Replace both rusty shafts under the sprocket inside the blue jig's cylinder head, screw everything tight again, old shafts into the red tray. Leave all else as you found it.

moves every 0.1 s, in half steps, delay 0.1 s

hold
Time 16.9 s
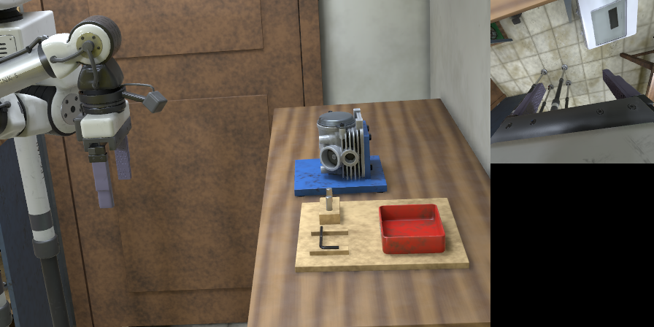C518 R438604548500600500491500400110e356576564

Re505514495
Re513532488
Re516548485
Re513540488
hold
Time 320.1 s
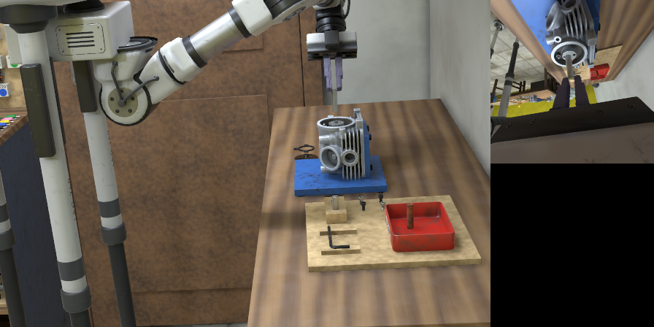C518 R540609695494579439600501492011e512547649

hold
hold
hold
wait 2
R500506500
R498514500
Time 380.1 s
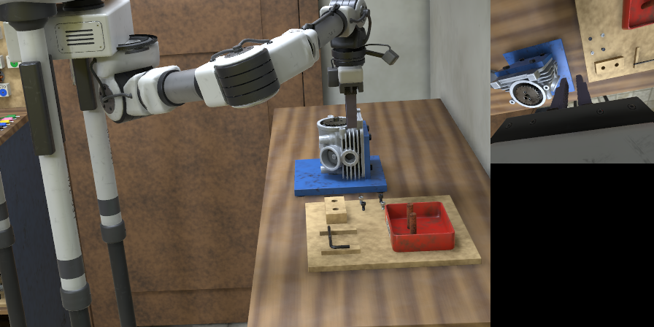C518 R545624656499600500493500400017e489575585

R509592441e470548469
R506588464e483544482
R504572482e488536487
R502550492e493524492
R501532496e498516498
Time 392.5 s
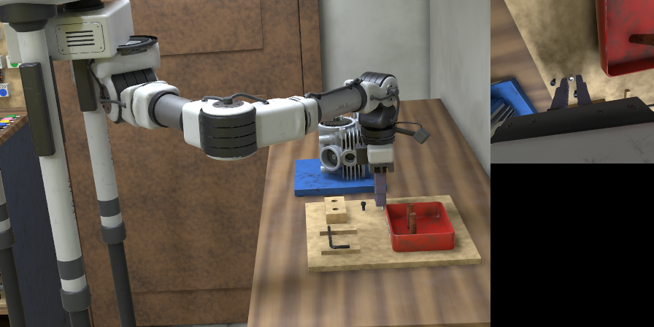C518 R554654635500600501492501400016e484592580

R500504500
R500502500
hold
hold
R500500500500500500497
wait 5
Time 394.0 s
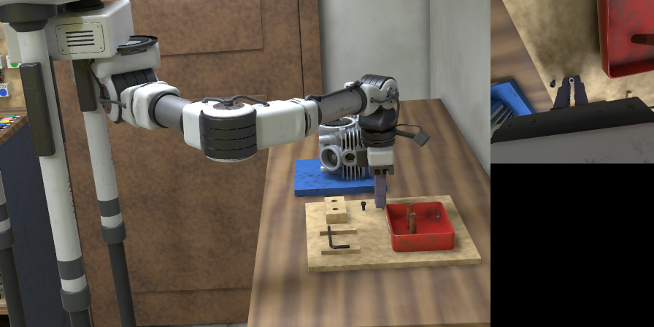C518 R554655635500600501492501400009e484592580

hold
R500498500
R500496500
R500490500
R500484502
R498470510
R493456521e507468506
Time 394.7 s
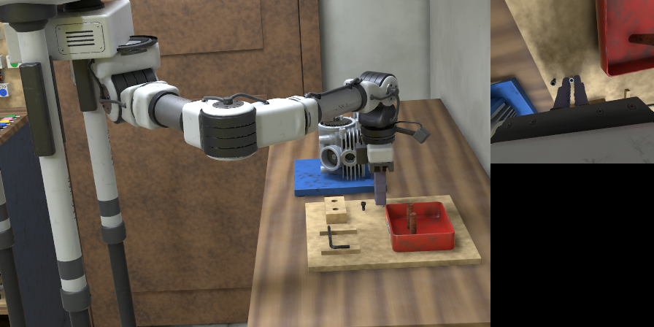C518 R554653635500600500492500400009e484591580

R485438540
R481426559
R476420575
R472422582e534456532
R471424588e535450536
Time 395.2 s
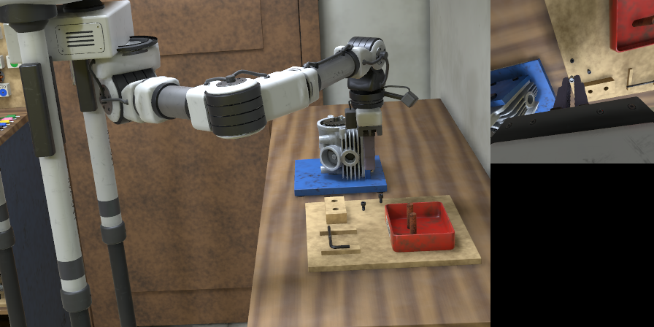C518 R549634650500600500492500400009e490580585

R470428592
R469434596
R469440598
R468454600e542462560
R467472597e540468562
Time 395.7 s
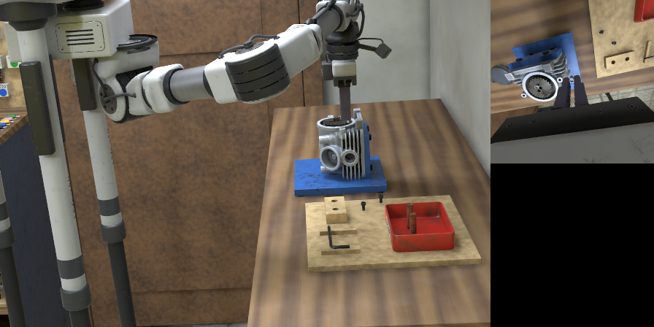C518 R542617673500600500492500400009e499571596

R473502578e534490550
R482528553e525506534
R492534529
R497528512
R499518504
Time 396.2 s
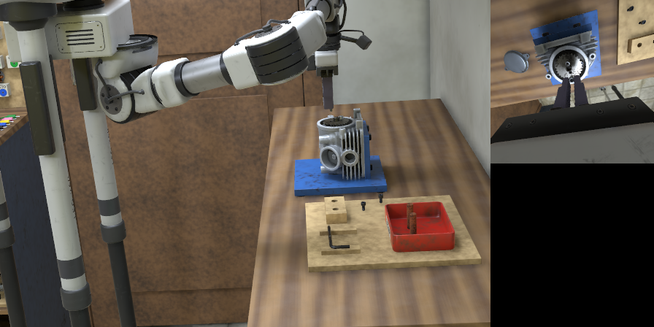C518 R536618692500600500492500400009e507568607

R500512500
hold
hold
R500500500
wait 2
R500504500
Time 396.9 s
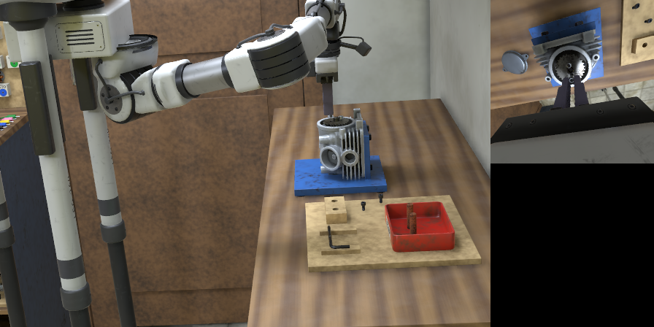C518 R536621692500600500492500400009e507569607

R500506502
R500508502
R500508500
R498506500
R498504500
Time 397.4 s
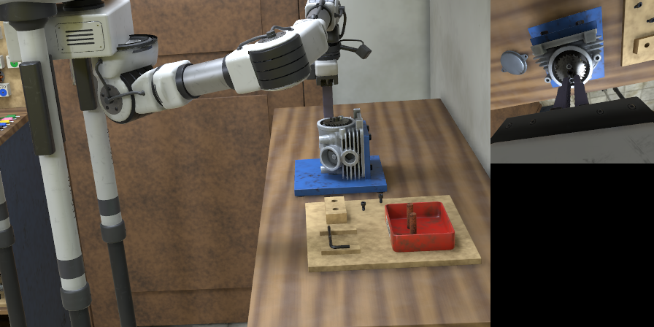C518 R536623692500600501492500400009e508570607

R500504500
hold
R500502500
R500504500
hold
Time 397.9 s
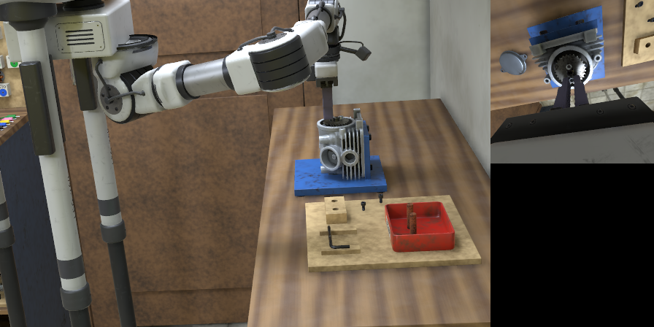C518 R536623692500600500492500400009e508571607

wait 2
R500502500
R500504500
R500504500
R500502500500500500495
R500500500500500500495
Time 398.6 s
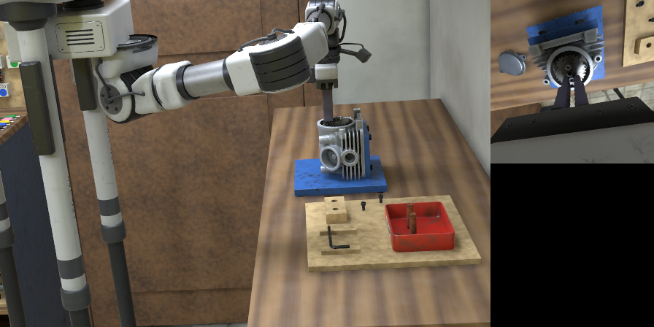C518 R536624692500600500492500400009e508571607

hold
hold
hold
hold
R500500500500500500510
R500500500500500500507
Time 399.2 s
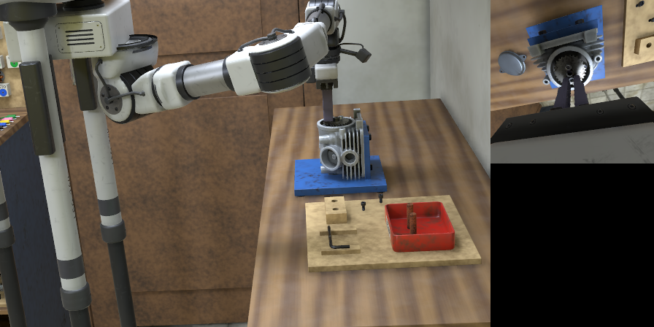C518 R536624692500600500492500400009e508571607

hold
hold
hold
hold
R500498500
R500492500
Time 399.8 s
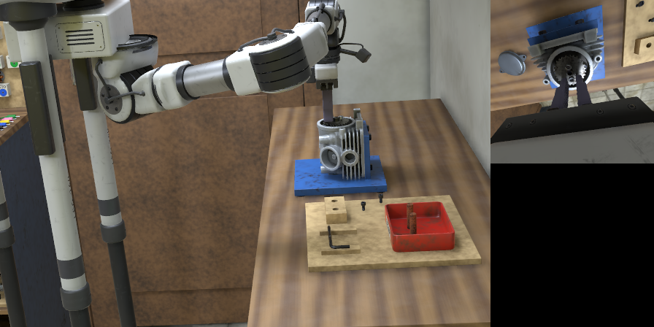C518 R535624692500600500492500400016e508571607

R500486500
R500480500
R500482500
R500490500
hold
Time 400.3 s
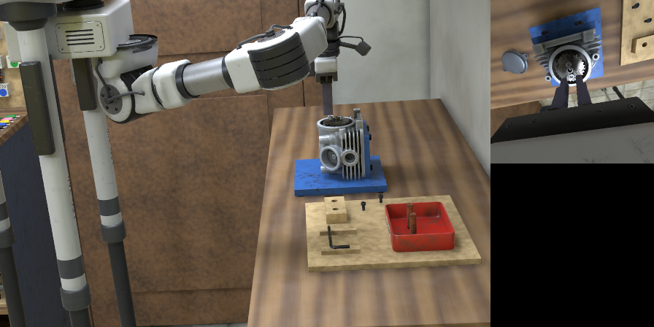C518 R536620692500600500492500400016e507570607

hold
R500476500500496498496e496484501
R501450496500492498500e492472500
R499420487499488496500e484460497
R495402474499482494500
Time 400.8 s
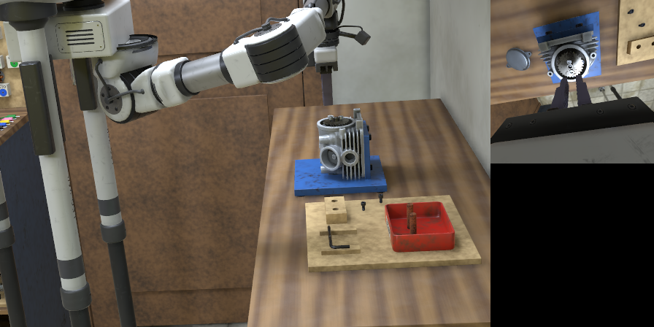C518 R536613691501600501496501400015e506567607

R490402451498470489500
R487418426495458487500
R482452402493452484500e438502427
R479488387491450484500e411502409
R478518383491450486500e396510406
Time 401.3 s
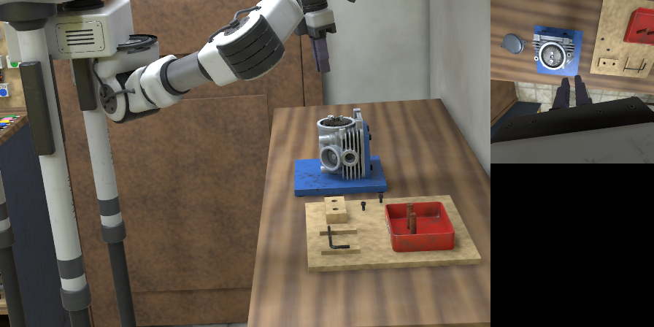C518 R532593673513599500530496405012e495561596

R480538385489452485500e388524410
R481554391488456487500e393546419
R482562396488458487500e400572431
R483566398488460487500e400588441
R483570400486462489500e394592450
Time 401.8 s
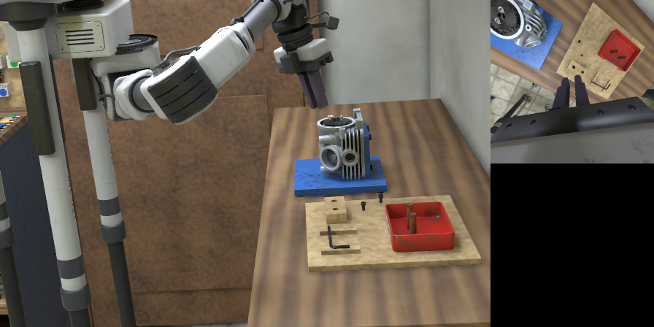C518 R526606643527596499565481427012e467571573

R484574402486462489500e391590466
R485576407486464489500
R485580409484464488500e381582491
R487582411482464488500e383576503
R488582414482464488500e386572514
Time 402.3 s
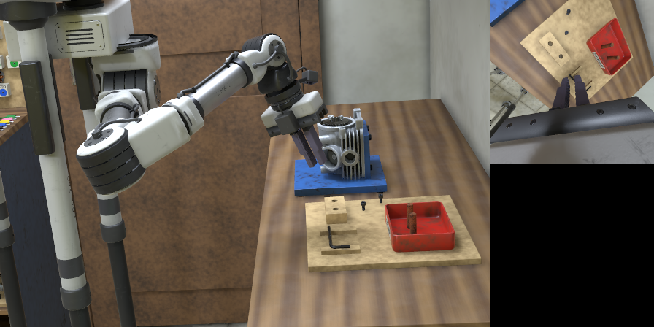C518 R522629615539592498584463460012e429600565

R491582418482464488500e395564522
R494572433482468490500
R498558451484472490500
R502540470487480493500
R502524482491486496500
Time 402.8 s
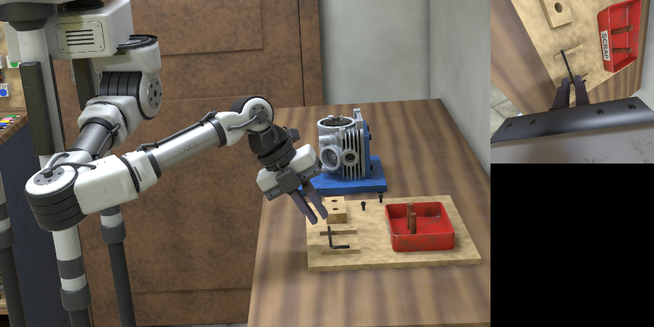C518 R520646599548588497587452488012e411612570

R502512492
R503506497498496500500
hold
R500502500
hold
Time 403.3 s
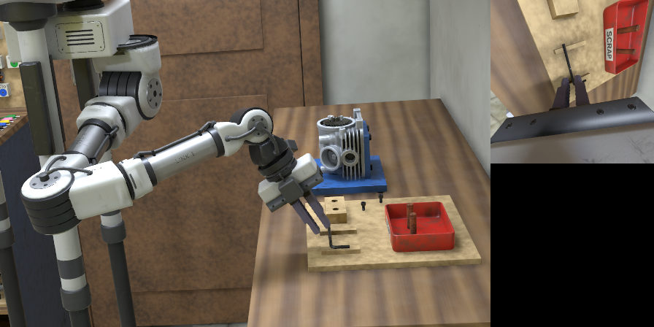C518 R521648598550587497587450495012e409614571

hold
hold
R509518498500500498500
R517534498
R517536498
R515526499
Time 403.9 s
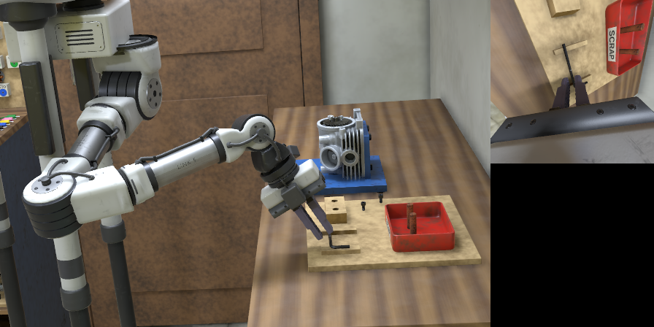C518 R522652597550586497586450495012e409616571

R508514500
R502504498498500500500
hold
hold
R502504498500500500497
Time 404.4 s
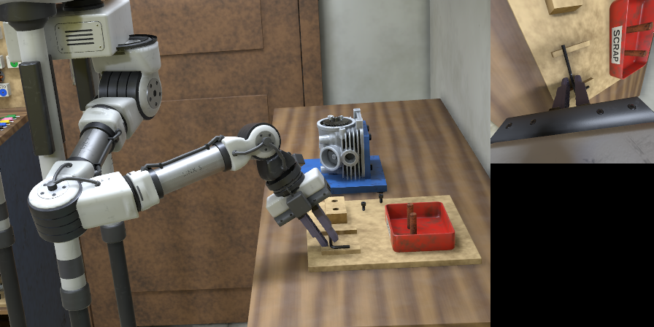C518 R524655597550586497586449495012e411618571

hold
hold
hold
R500502500500500500497
hold
hold
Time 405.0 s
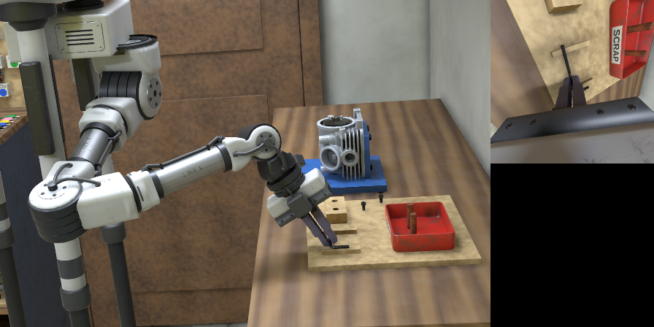C518 R524655597551586496586449495005e411618571

hold
R501480504503500505500
R502456511508502512508
R503432531512506521500
R508420557518508531500e595428467
R514420579521508537500e624424476
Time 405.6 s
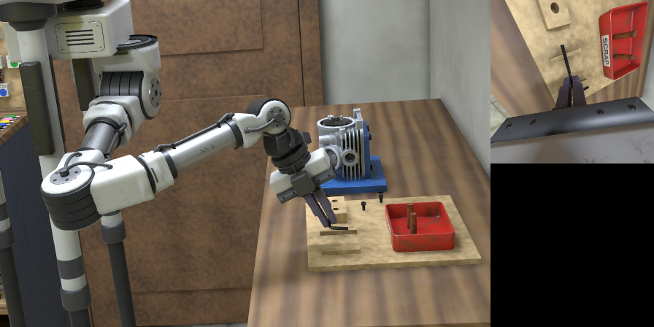C518 R525642604537593503592463488005e424607566

R518426594520508539500e636428488
R521434603520510539500e638436503
R522440607520510539500e633442517
R523444611520510541500
R522448613518510541500
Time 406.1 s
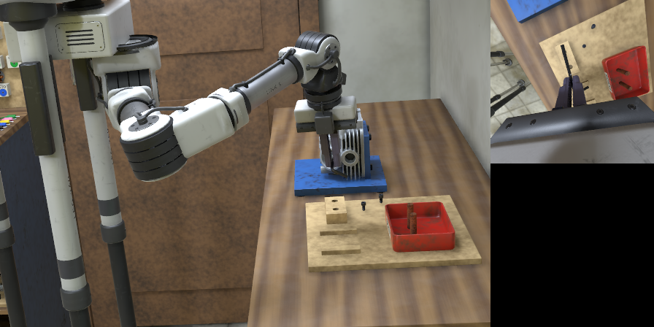C518 R531626628506598517597498477005e453593566

R522454613518510541500e622470553
R524456614516510540500e614468561
R526460616515510542500e609476571
R526464618515510544500e604492578
R526468618515508546500e596502584
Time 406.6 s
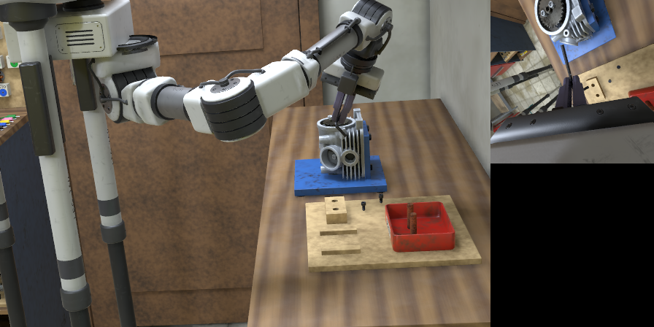C518 R538613659470590533587540470005e486584582

R526472618515508546500e589506591
R526478618514508548500e580514595
R525486612512508550500
R518500588509508543500
R513512562507506534500
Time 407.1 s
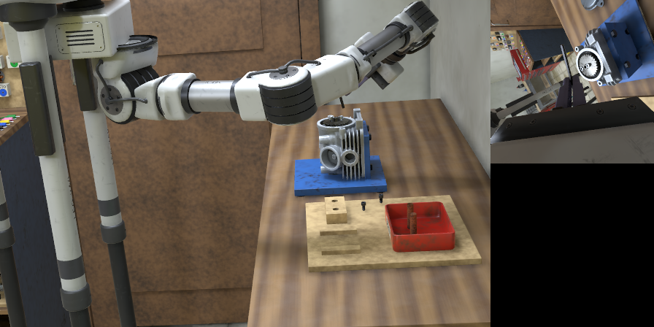C518 R545608692436561547555579472005e513588611

R507514534505504524500
R502514517505502515500
R501512506502502509500
R500508502501500506500
R500504502
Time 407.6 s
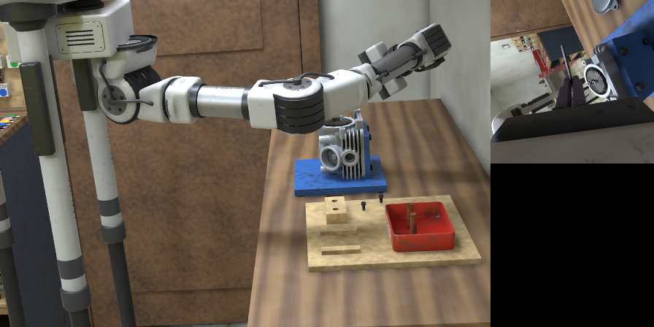C518 R546611697429550550542587474005e515594617

hold
hold
R500500498
hold
hold
hold
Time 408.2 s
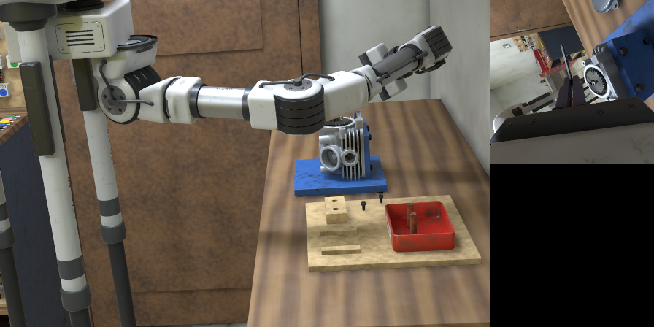C518 R546611697429549550542587474005e515594617

R500502498500514500490e489496475
R503504497500530500500
R506504493500544500500
R506504493500550500500
R508506492500552500500e444506420
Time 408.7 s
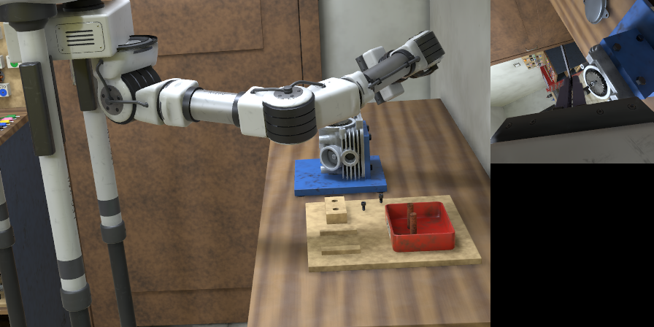C518 R547612696446550568532587463004e508596604

R508506491500552500500
R508506490500552500500
R509506488500550500500
R508504490500540500500e449494452
R506504493500530500500e464486468
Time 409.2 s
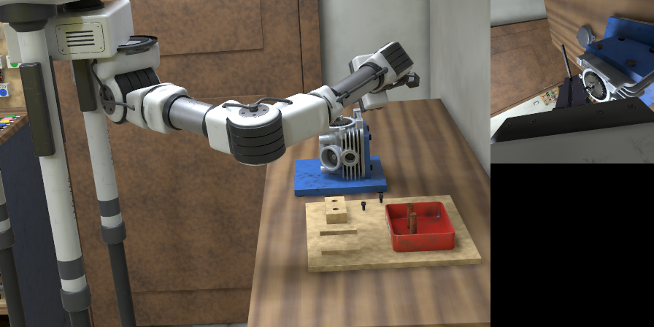C518 R549614693481550585513587452004e493597587

R503504497500516500500e481494484
R500506498
R502506500
R500506500
R500504500
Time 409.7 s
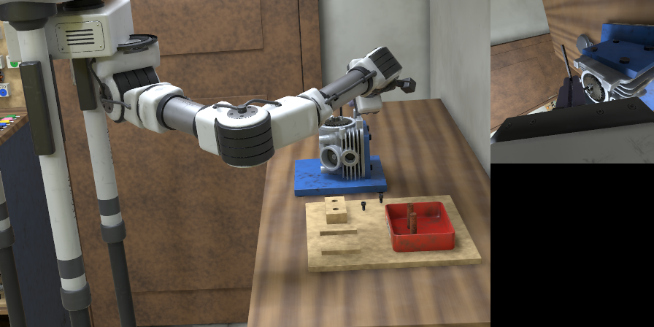C518 R550615693487549586509587451004e490596584

hold
hold
hold
R500504500
hold
R500502500
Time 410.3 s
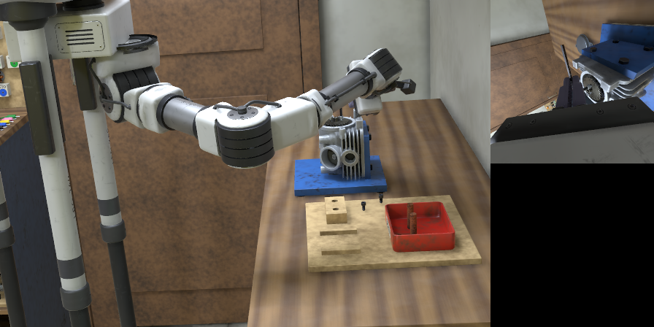C518 R550616693487550586509587451004e490597585

hold
hold
R501500496500514500500
R501500494500526500500
R500500492500532500500e461474471
R500500492498532500500
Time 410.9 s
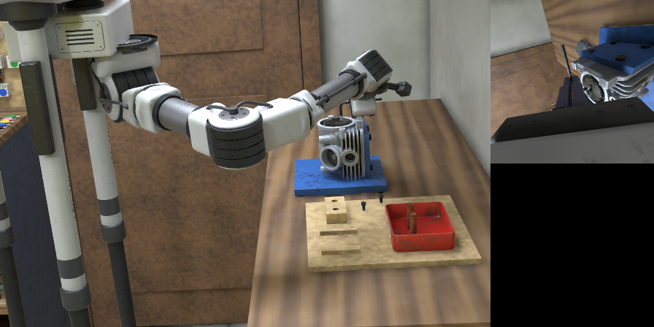C518 R550616692502549587501587451004e484594580

R500500490498532500500
R500500492500528502500
R499500494500516502500
R498500498500506500500
hold
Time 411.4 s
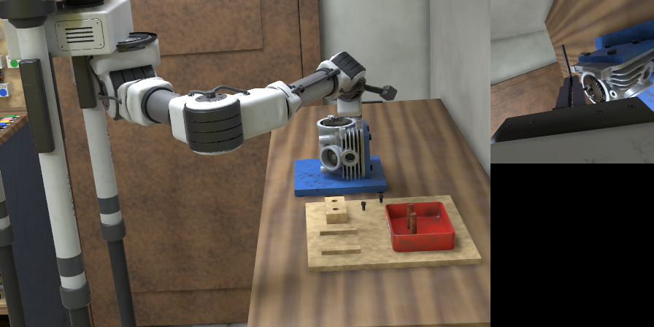C518 R550616691519550585492587451004e478587576

hold
R498500500500498502514
hold
hold
R498500500500500500500
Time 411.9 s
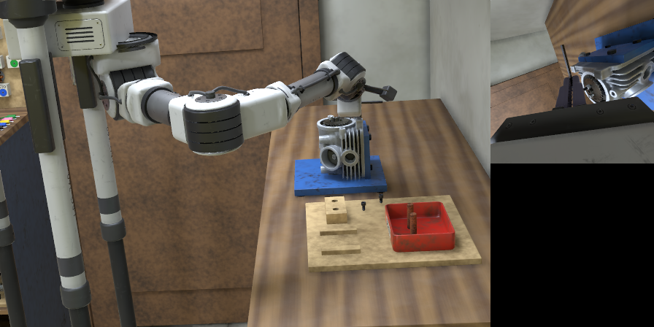C518 R550616691518550585491587451017e478588576

hold
hold
R502500500498498502500
R504502501491494512500
R506504501482490525500
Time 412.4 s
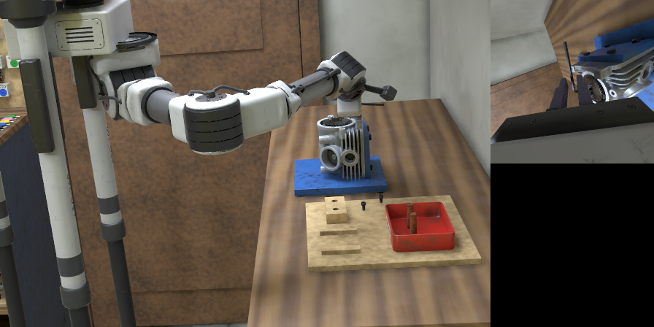C518 R550616691515552584489585449018e479586577

R504504501466492523500
R500502500450494514500e544380552
R498502500439492509500
R496502499432492510500e555396586
R494504499430494509500e561438589
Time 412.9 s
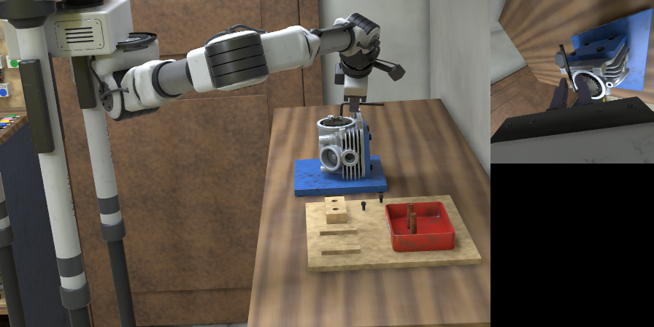C518 R550617690499586551482550415018e492560593

R488506499432494510500e563472587
R484508501441494508500e559494578
R482508500452496506500e548506564
R480510500468498505500e530512539
R480510500483498502500e517514518
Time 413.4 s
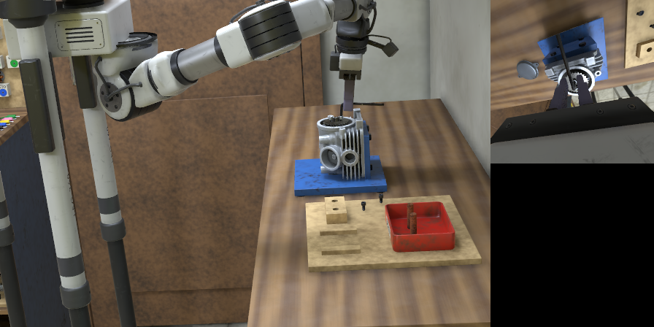C518 R546619691491599506484505401018e504557609

R484508501e508516502
R489504502e505518495
R496502501
hold
hold
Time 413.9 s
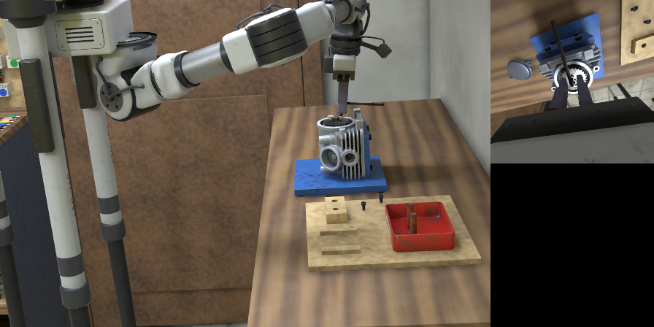C518 R543620691490600502485500401018e507561611

hold
hold
R500502502500500500482
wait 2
R498500500498506500500
R498500502496538491500e497498495
R498502502494572482500e492494490
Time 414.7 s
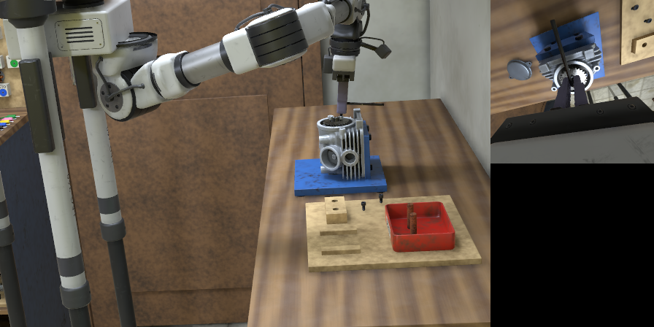C518 R543620691491600501480500402005e507560611

R498502500495590487500e498508491
R498500500497592495500
R500500500500592500500
R500500500500592500500
R500500500500592500500
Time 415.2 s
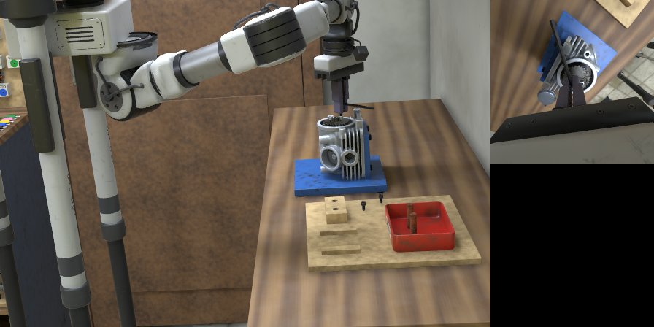C518 R543620691500600500419500441004e506560610

R500500500500586500500
R500500500500554500500
hold
hold
hold
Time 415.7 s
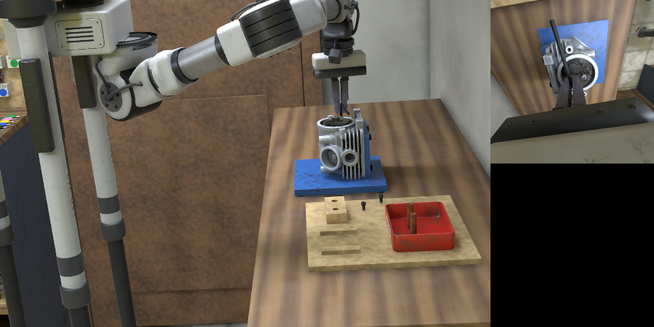C518 R543620691500600500400500496004e505556610

R500494500
R500488500500492500500e505516497
R500490500500452500500e511536494
R500498500500408500500
R500500500500386500500
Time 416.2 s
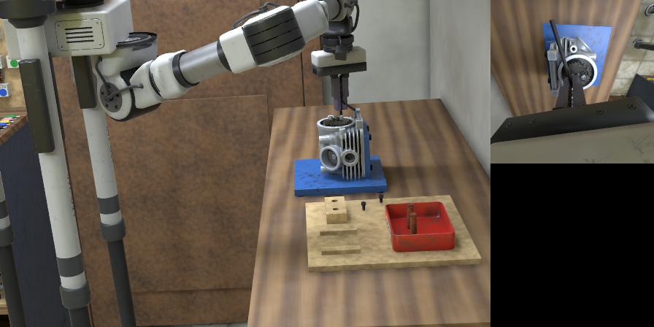C518 R543619691500600500408500461004e507562609

R500500500500382500500e510530500
R500500500498382500500e504510501
R500500500500384500500
R500500500500384500500e506524499
R500500500500382500500
